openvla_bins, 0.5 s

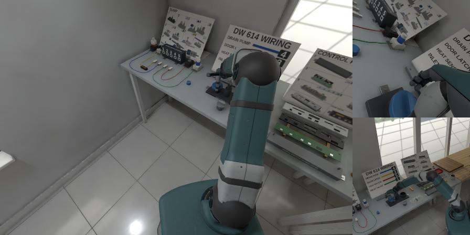R 251 -208 926, 1 57 82, 17 -81 56, 83, tips 15 -3 125, 21 96 125, 4 96 125. Base. Camera 657, 0 -62 -78

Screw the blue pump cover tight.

128 101 132 181 135 121 224 128 128 128 128 128 128 128 128 128 128 128 128
